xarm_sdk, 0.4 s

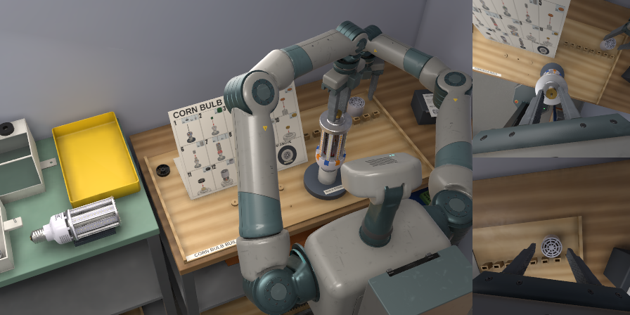R 749 -419 80, 0 0 -100, -27 -96 0, 81. L 498 -165 330, 0 2 -100, 40 -92 -2, 38. Base. Camera -465 514 1468, 61 -23 -76, -38 -93 -2
right.set_servo_cartesian([748.5, -419.1, 80.4, -180.0, 0.1, -15.6])
right.set_gripper_position(538)
left.set_servo_cartesian([498.1, -165.0, 330.3, -178.9, -0.2, 23.7])
left.set_gripper_position(254)
base.move(0.0, 0.0, 0.0)

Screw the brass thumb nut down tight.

right.set_servo_cartesian([748.2, -419.4, 80.7, -179.9, 0.1, -15.6])
left.set_servo_cartesian([497.6, -165.4, 330.7, -179.3, -0.2, 31.7])
left.set_gripper_position(88)
base.move(0.1, 0.0, 0.0)
